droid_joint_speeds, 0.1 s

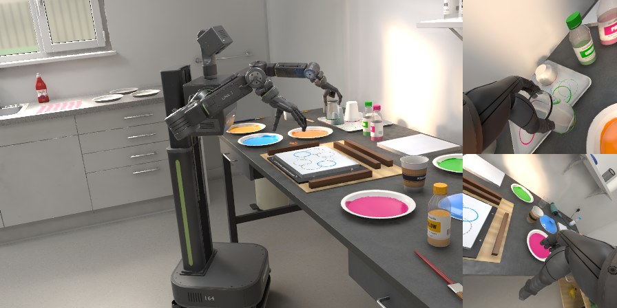R joints 135 93 -108 105 87 -81 13, 443 -468 253, 0 0 -100, 100 0 0, 81, tips 13 -10 103, 18 89 104, 3 90 105, -11 90 102, -24 88 86. L joints 116 75 -117 94 72 -59 43, 554 460 139, -1 1 -100, -95 -32 1, 52, tips 13 -9 105, 20 -73 105, 6 -74 105, -9 -36 47, -19 -36 42. Torso joints 634. Base. Camera 641 -1991 645, -25 92 -29, 97 23 -9

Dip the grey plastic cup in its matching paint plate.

[0.00, -0.01, 0.00, 0.00, 0.00, 0.00, 0.01, 0.00, 0.000, 0.000, 0.000, 0.000, 0.000, 0.000, 0.000, 0.000, 0.000, 0.000, 0.000, 0.000, 0.000, 0.000, 0.000, -0.24, -0.50, 0.06, -0.69, 0.26, 0.21, -0.18, 0.53, 0.000, 0.000, 0.000, 0.000, 0.000, 0.000, 0.000, 0.000, 0.000, 0.000, 0.000, 0.000, 0.000, 0.000, 0.000, 0.000, 0.000, 0.000, 0.00]
